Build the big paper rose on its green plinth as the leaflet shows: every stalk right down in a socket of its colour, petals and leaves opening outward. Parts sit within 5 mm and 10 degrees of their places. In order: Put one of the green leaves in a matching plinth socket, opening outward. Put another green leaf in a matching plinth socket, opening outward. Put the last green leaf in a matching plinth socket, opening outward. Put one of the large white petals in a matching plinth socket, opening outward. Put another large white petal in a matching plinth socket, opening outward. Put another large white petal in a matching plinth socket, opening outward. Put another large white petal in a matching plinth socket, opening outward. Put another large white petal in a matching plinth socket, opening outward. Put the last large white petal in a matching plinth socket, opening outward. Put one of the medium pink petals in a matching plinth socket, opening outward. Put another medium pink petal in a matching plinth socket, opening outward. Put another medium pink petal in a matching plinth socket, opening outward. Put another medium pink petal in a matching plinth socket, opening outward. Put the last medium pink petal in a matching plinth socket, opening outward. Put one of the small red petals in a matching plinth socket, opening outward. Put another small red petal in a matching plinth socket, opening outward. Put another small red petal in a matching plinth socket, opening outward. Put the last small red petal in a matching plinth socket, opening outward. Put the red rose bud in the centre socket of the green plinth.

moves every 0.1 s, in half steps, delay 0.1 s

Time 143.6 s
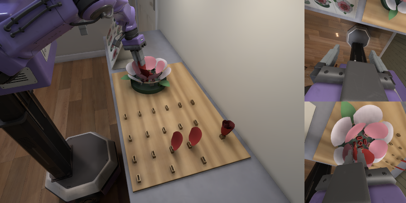C545 R487612427525596487583472453015e467522359 L425577443500600500530500405094e377500509

R489462506
R494444487500514500503
R512442448498538500500e484460464
R532456408498562500500e489464443
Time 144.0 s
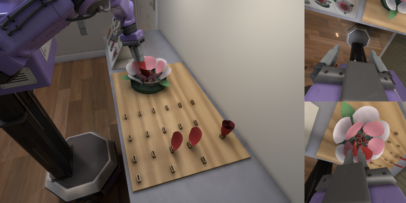C545 R486604425524596485580471447018e465517357 L425577444500600500530500405094e377500509

R545474384498576500500e491472433
R549488373500582500500e491476433
R549498371500584500500e490482435
R547500373498586500500e490486437
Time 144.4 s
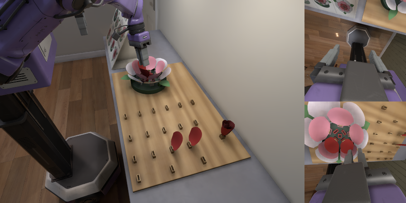C545 R494601404515596476548472417018e463513345 L425577443500600500530500405094e377500509

R547504375498586500500e493494440
R547504375498584500500e493498442
R547508375498584500500e493502444
R547508375498584500500e494504448
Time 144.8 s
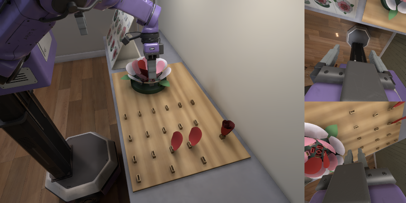C545 R502602383501596471501471404018e462512335 L425577443500600500530500405094e377500509

R548510377498584500500e497508452
R548512379498584500500e497512454
R546512381500582500500e499516458
R546514381500582500500e500520460
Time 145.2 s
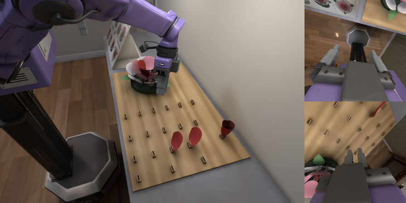C545 R511604362486596474455471416018e462514326 L425577443500600500530500405094e377500509

R546514381500582500500e504524463
R546518381498582500500e507530469
R548520383498582500500e512536472
R544524394498574500500e515540477
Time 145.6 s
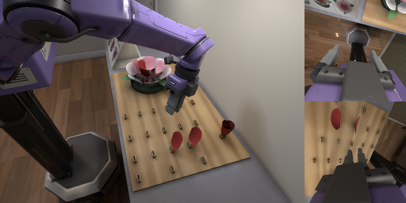C545 R519607342475596484420471448018e462519320 L425577443500600500530500405094e377500509

R539526411500562500500
R527522439500542500500
R513514468500524500500
hold
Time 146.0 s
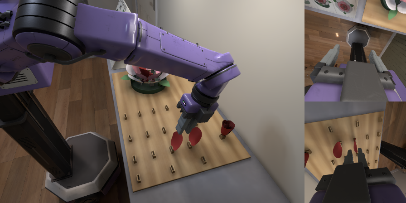C545 R524610329471595493408470474018e464525318 L425577443500600500530500405094e377500509

hold
hold
hold
hold
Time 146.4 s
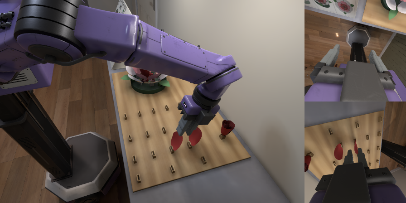C545 R524611329471595493408470475018e464525318 L425577443500600500530500405094e377500509

R493522497
R487540496498498500496
R483548495
R490538498
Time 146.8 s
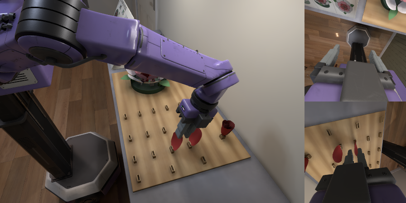C545 R523616328471595492408470475014e465526318 L425577443500600500530500405094e377500509

R494522499500500498496
hold
hold
R498500500500500500497
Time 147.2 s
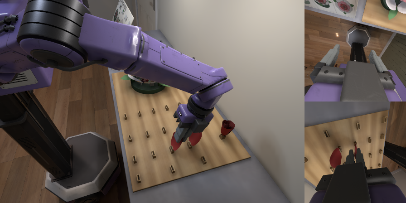C545 R522618328472596491408471475010e465526317 L425577443500600500530500405094e377500509

hold
R500500500500500500497
hold
hold
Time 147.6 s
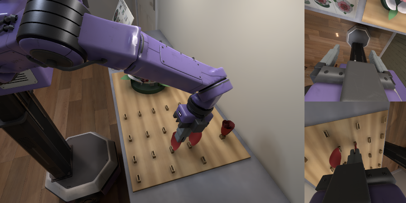C545 R522619328472596491408470475003e465526317 L425577443500600500530500405094e377500509

R500500500
hold
R500500500500500500506
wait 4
R500490500
R500478500
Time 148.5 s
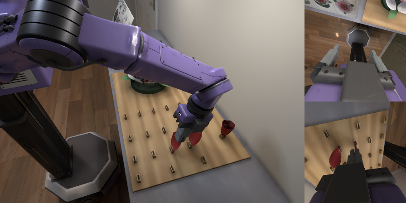C545 R522619328472596491408470475003e465526317 L425577443500600500530500405094e377500509

R500460500e489484492
R499448506500498500500e487480492
R493438535500492500500
R485436571500484500500
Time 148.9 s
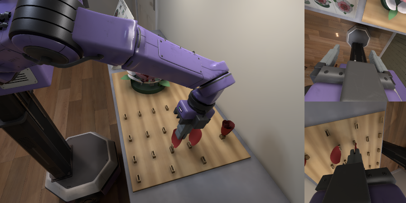C545 R522612329472596491408471474003e463523316 L425577443500600500530500405094e377500509

R479440600500478500500
R475446613500476500500e495462543
R476452617500476502500e497468547
R476456617502474502500e500474551
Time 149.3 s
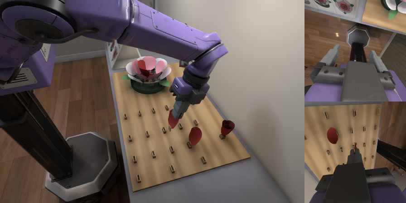C545 R518602345474596488412471463003e461515323 L425577444500600500530500405094e377500509

R476460617502474502500e501476557
R476462617502474500500e499478559
R474464619500474500500e500482563
R475468621500474500500e501486569
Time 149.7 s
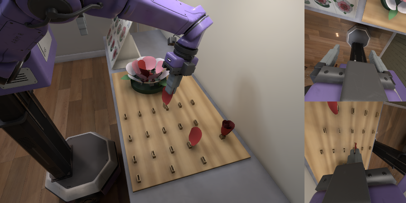C545 R514595365476596484419471449003e461511334 L425577443500600500530500405094e377499509

R473472624500474500500e501492573
R475474623502474500500e500496575
R475476623502474500500e500502577
R475482623502474500500e501508581
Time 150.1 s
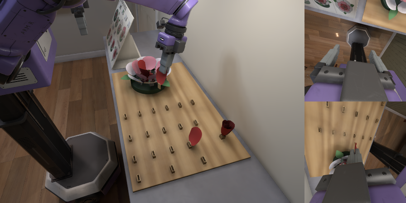C545 R510590387479596480428471437003e461510347 L425577443500600500530500405094e377500509

R475488623502474500500e499514583
R475496625502472500500e498522587
R475506623502472500500e498532589
R476520621502474500500e496542592
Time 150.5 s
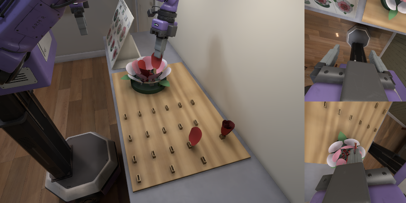C545 R505588409482596478439471426003e461514362 L425577443500600500530500405094e377500509

R477542613502476500500e498552587
R481562598502478498500e499558581
R487576569502484498500e503556560
R492574540e506546538
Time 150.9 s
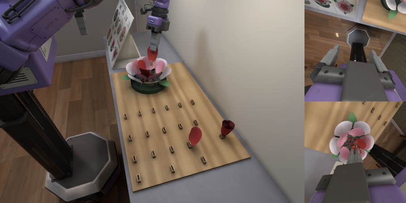C545 R501595428485596476451471418003e461523377 L425577443500600500530500405094e377500509

R498552514e506528515
hold
hold
R500500498500500500500
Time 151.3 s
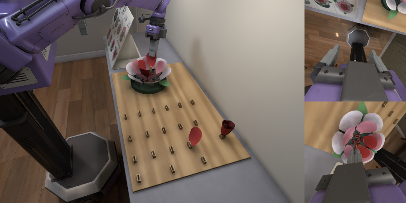C545 R501603431486596476452472417003e462527378 L425577443500600500530500405094e377500509

R500500500
hold
hold
R500514500
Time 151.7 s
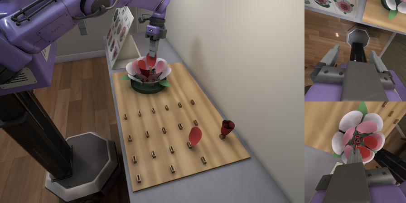C545 R501603431486596476452472417003e462527379 L425577443500600500530500405094e377500509

R500528500500498500500
R500538500
R500536500
R500532500500500500500
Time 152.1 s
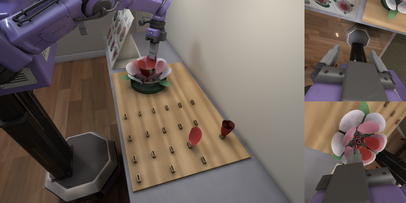C545 R501608431486596476453472416003e462530379 L425577443500600500530500405094e377500509

R500524500
R500514500
hold
hold
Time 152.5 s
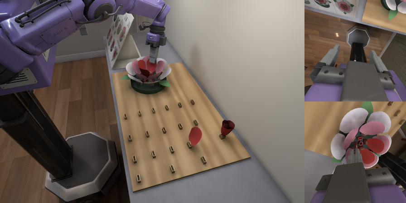C545 R501612431486596476453472416003e462531380 L425577443500600500530500405094e377500509

R500502500500500500512
hold
R500502498
hold
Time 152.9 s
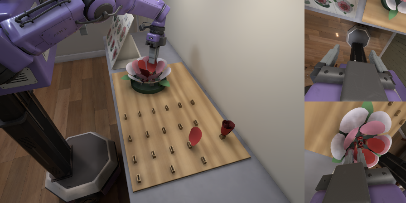C545 R501612431486596475453472416015e462531380 L425577443500600500530500405094e377500509

R500496500
R503474508
R509450507500496500503
R525440476506476497500e505462465
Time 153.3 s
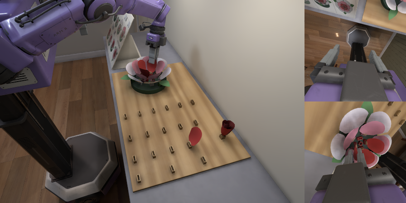C545 R501610432486596476453472416017e462530380 L425577443500600500530500405094e377500509

R538448433512452496500e516440419
R547466398517430495500e523434377
R550482383520420497500e523448361
R550494381520418499500e523474353
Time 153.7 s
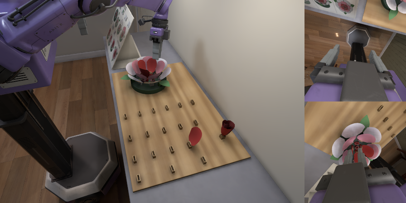C545 R507602420495598479478479405018e465520363 L425577444500600500530500405094e377500509

R550498383520418501500
R549504385521418503500
R548504383519416505500
R546508381519416507500e504544368
